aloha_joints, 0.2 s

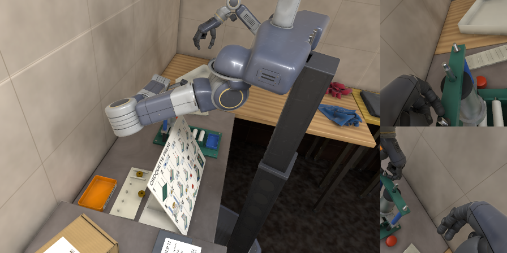R joints 78 71 -57 104 93 -92 -23, 422 -311 1239, 0 0 -100, 71 71 0, 42, tips 15 18 125, 24 76 125, 7 75 125, -10 41 66, -22 39 59. L joints 35 69 -107 100 54 -41 38, 433 -12 1022, -14 -15 -98, -74 67 0, 7, tips 17 -31 106, 18 -61 108, 7 -44 67, -10 -42 59, -21 -41 54. Torso joints 756. Base. Camera -123 825 1744, 34 -69 -63, -85 -52 10
[0.619, 1.210, -1.862, 1.738, 0.951, -0.712, 0.666, 0.07, 0.017, -0.031, 0.106, 0.018, -0.061, 0.108, 0.007, -0.044, 0.067, -0.010, -0.042, 0.059, -0.021, -0.041, 0.054, 1.359, 1.237, -0.992, 1.816, 1.629, -1.604, -0.402, 0.44, 0.015, 0.018, 0.125, 0.024, 0.076, 0.125, 0.007, 0.075, 0.125, -0.010, 0.041, 0.066, -0.022, 0.039, 0.059, 0.756, 0.000, 0.000, 0.000]

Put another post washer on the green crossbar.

[0.610, 1.205, -1.859, 1.733, 0.945, -0.713, 0.672, 0.08, 0.017, -0.031, 0.106, 0.018, -0.061, 0.108, 0.007, -0.044, 0.066, -0.010, -0.042, 0.059, -0.021, -0.041, 0.054, 1.358, 1.237, -0.992, 1.813, 1.629, -1.603, -0.404, 0.44, 0.015, 0.018, 0.125, 0.024, 0.076, 0.126, 0.007, 0.075, 0.125, -0.010, 0.040, 0.065, -0.021, 0.039, 0.059, 0.756, 0.000, 0.000, 0.000]
